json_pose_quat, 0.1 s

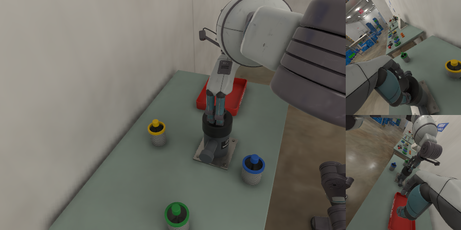R 516 -228 1044, 0 1 -100, 34 94 1, 40, tips 21 28 153, 30 88 155, 6 88 154. L 645 106 959, 0 1 -100, -10 -100 -1, 46, tips 22 -24 153, 30 -92 155, 5 -89 154. Camera 593 670 1448, 25 -71 -66, -96 -25 -9
{"right": {"position": [0.516, -0.228, 1.044], "rotation": [0.002, 0.175, 0.985, 0.003], "gripper": 0.040, "thumb": [0.021, 0.028, 0.153], "index": [0.030, 0.088, 0.155], "middle": [0.006, 0.088, 0.154]}, "left": {"position": [0.645, 0.106, 0.959], "rotation": [0.003, -0.999, 0.048, 0.000], "gripper": 0.046, "thumb": [0.022, -0.024, 0.153], "index": [0.030, -0.092, 0.155], "middle": [0.005, -0.089, 0.154]}}

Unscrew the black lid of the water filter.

{"right": {"position": [0.517, -0.228, 1.044], "middle": [0.006, 0.088, 0.155]}, "left": {"position": [0.647, 0.106, 0.960], "rotation": [0.002, -0.996, 0.093, -0.001], "gripper": 0.047, "thumb": [0.022, -0.023, 0.153], "middle": [0.005, -0.090, 0.154]}}
